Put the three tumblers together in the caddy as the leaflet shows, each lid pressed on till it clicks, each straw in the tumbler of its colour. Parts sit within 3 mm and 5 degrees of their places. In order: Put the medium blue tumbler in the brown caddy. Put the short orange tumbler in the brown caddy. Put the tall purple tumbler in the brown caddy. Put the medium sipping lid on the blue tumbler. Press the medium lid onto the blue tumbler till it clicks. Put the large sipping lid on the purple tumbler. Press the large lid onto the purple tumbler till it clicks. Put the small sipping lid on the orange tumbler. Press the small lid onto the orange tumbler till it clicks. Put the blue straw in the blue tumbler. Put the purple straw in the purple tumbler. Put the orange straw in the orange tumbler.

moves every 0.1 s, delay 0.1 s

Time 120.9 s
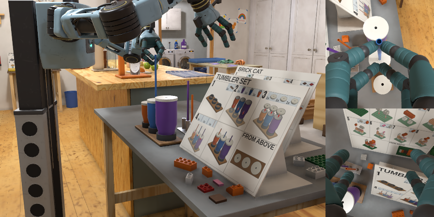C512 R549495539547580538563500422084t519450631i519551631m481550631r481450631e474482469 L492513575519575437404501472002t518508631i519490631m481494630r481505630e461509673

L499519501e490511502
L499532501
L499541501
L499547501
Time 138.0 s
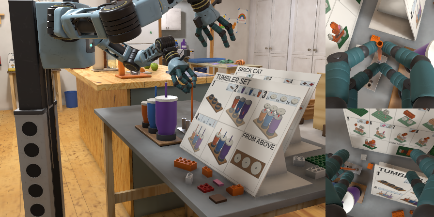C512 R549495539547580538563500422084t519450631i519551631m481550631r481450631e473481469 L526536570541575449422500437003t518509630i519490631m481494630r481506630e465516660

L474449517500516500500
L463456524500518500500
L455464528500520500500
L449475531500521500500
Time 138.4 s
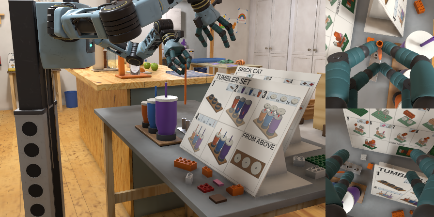C512 R549495539547580538563500422084t519450631i519551631m481550631r481450631e473482469 L517519575532575442412501452003t518509630i519490631m481494630r481506630e464510668

L446486533500522501500
L445494534500521501500e466499535
L445499534500520501500
L451503530500516501500
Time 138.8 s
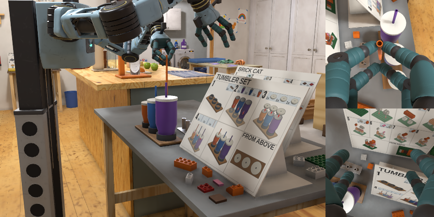C512 R549495539547580538563500422084t519450631i519551631m481550631r481450631e473482469 L498514586517575436403501475003t518509630i519490631m481494630r481506630e452509681

L460507524501513501500
L474514515501510501500
L485520508500508501500
L493517503
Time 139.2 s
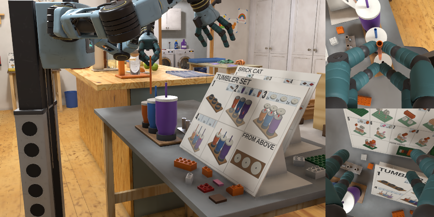C512 R549495539547580538563500422084t519450631i519551631m481550631r481450631e474482469 L486517594508575435401501489003t518509630i519490631m481494630r481506630e442508688

L497510501500502501500
hold
hold
hold
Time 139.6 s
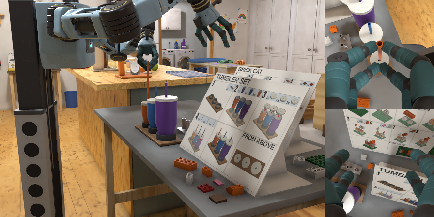C512 R549495539547580538563500422084t519450631i519551631m481550631r481450631e474482469 L485520595505575434400500492003t518509630i519490631m481494630r481506630e441508688

L499504500
L499509501501500499500
L499511501
L499510501
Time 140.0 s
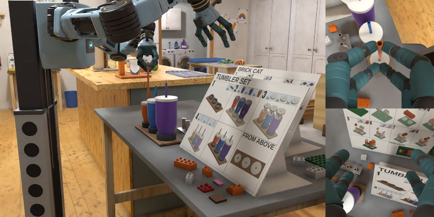C512 R549495539547580538563500422084t519450631i519551631m481550631r481450631e474482469 L485523595506576435400501492003t518509630i519490631m481494630r481506630e440509689

L499508500
L499507500
hold
hold
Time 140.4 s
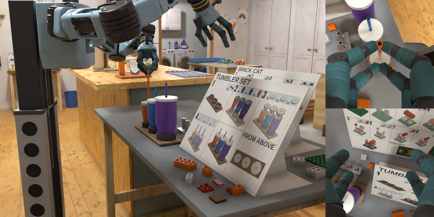C512 R549495539547580538563500422084t519450631i519551631m481550631r481450631e474482469 L485525595506576435400501492003t518509630i519490631m481494630r481506630e439509689

hold
hold
L498510500
L498521499
L498536499
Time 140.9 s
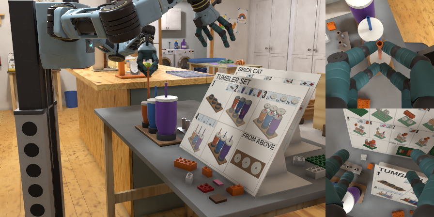C512 R549495539547580538563500422084t519450631i519551631m481550631r481450631e474482469 L485529595506576435400501492003t518509630i519490631m481494630r481506630e438510689

L499544499500500499500
L499547500
L498544500501500499500
L498534501
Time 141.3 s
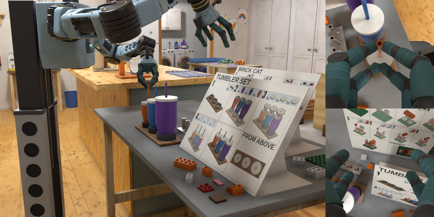C512 R549495539547580538563500422084t519450631i519551631m481550631r481450631e474482469 L485544594506576435400502493003t518509630i519490631m481494630r481506630e433513689

L498523500
L499512500
hold
hold
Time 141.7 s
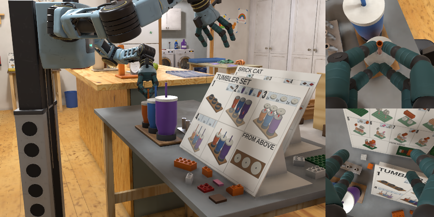C512 R549495539547580538563500422084t519450631i519551631m481550631r481450631e474482469 L485550594506576435400502492003t518509630i519490631m481494630r481506630e432515688

hold
Lt500497499i500506498m500505498r500495498
L499499500t499500500i500499500m500499500r500499500
Lt500502500i500498500m500498500r500502500
Lt500504500i500496500m500496500r500504500
Lt501511500i500490500m500489500r500512500
L499498501t500522501i500479500m500477501r500524501
L499490506t500523501i500477500m500474501r500527501
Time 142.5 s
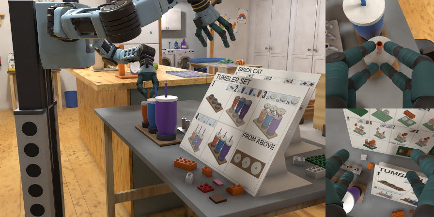C512 R549495539547580538563500422084t519450631i519551631m481550631r481450631e474482469 L485550594506576436400502492019t518518631i519483631m481486631r481514631e432515688

L498481511t500516500m500480500r500520500
L498471516
L497465520
L497456524r500502500
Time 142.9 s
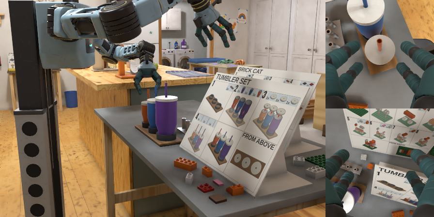C512 R549495539547580538563500422084t519450631i519551631m481550631r481450631e474482469 L484543598507576436400502492058t518537631i519463631m481464631r481536631e430509692

L496451528i500499500m500499500
L494453533
L492461537
L491475537
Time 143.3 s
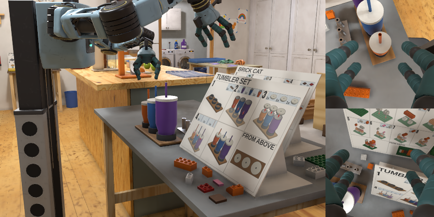C512 R549495539547580538563500422084t519450631i519551631m481550631r481450631e474482469 L483527609507576436400502492059t518538631i519462631m481462631r481538631e424494698

L493486532
L495495521
L498498510
hold
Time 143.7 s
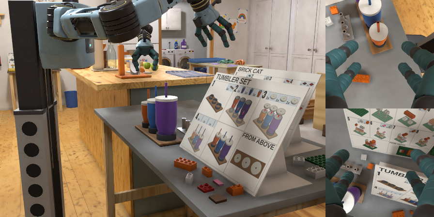C512 R549495539547580538563500422084t519450631i519551631m481550631r481450631e474482469 L481523619507576436400502492059t518538631i519462631m481462631r481538631e416480701

hold
hold
hold
hold
L498500500
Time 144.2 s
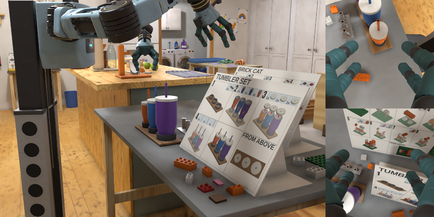C512 R549495539547580538563500422084t519450631i519551631m481550631r481450631e474482469 L481523619506576436400502492059t518538631i519462631m481462631r481538631e416480701

L497500500
hold
hold
hold
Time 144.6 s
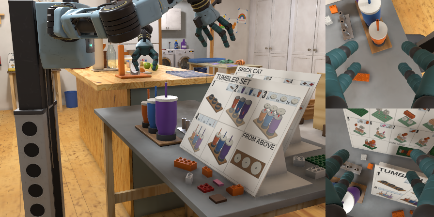C512 R549495539547580538563500422084t519450631i519551631m481550631r481450631e474482469 L481523619506576436400502492059t518538631i519462631m481462631r481538631e416479701

hold
hold
hold
hold
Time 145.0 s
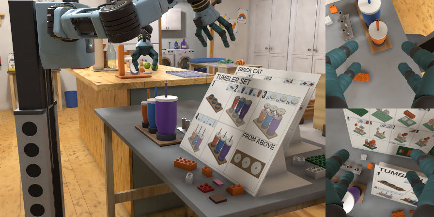C512 R549495539547580538563500422084t519450631i519551631m481550631r481450631e474482469 L481523619506576436400502492059t518538631i519462631m481462631r481538631e416479701

hold
hold
hold
hold
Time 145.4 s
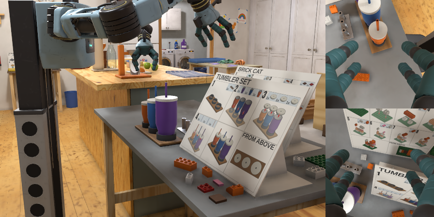C512 R549495539547580538563500422084t519450631i519551631m481550631r481450631e474482469 L481523619506576436400502492059t518538631i519462631m481462631r481538631e416479701

done
